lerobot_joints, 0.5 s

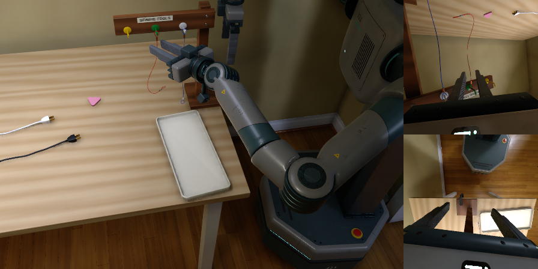R joints 114 30 -99 114 -70 85 -99, 513 -100 227, 0 0 -100, 0 100 0, 128. L joints 79 39 -77 109 43 -26 41, 733 -8 294, 61 -77 -19, 78 62 0, 29. Torso joints 624. Camera 713 943 987, -9 -66 -75, -100 7 5
{"right_j1.pos": 113.5, "right_j2.pos": 30.2, "right_j3.pos": -99.2, "right_j4.pos": 114.1, "right_j5.pos": -70.4, "right_j6.pos": 84.7, "right_j7.pos": -98.7, "right_grip.pos": 100, "left_j1.pos": 79.0, "left_j2.pos": 39.5, "left_j3.pos": -76.7, "left_j4.pos": 109.1, "left_j5.pos": 43.1, "left_j6.pos": -25.6, "left_j7.pos": 41.2, "left_grip.pos": 23, "t1.pos": 623.9}

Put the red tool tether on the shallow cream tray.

{"right_j1.pos": 113.5, "right_j2.pos": 30.2, "right_j3.pos": -99.2, "right_j4.pos": 114.1, "right_j5.pos": -70.4, "right_j6.pos": 84.7, "right_j7.pos": -98.7, "right_grip.pos": 100, "left_j1.pos": 77.9, "left_j2.pos": 38.4, "left_j3.pos": -75.9, "left_j4.pos": 108.1, "left_j5.pos": 41.6, "left_j6.pos": -24.9, "left_j7.pos": 41.2, "left_grip.pos": 23, "t1.pos": 623.9}
